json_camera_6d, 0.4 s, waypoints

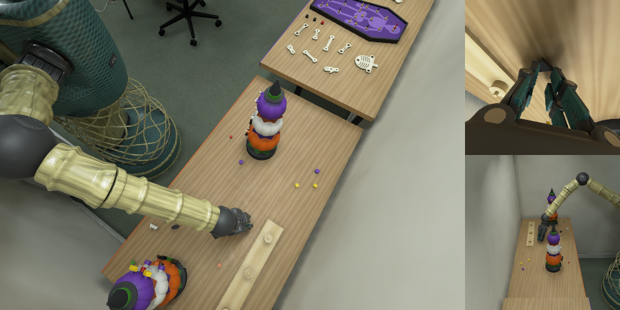R 45 256 878, 34 28 90, -25 -89 38, 21. Base. Camera 947, -1 -38 -92
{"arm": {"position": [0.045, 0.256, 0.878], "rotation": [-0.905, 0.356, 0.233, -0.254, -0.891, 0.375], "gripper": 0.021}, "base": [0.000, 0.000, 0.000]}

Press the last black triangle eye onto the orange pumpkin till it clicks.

{"arm": {"position": [0.037, 0.201, 0.843], "rotation": [-0.921, 0.235, 0.309, -0.082, -0.896, 0.436], "gripper": 0.013}, "base": [0.000, 0.000, 0.001]}
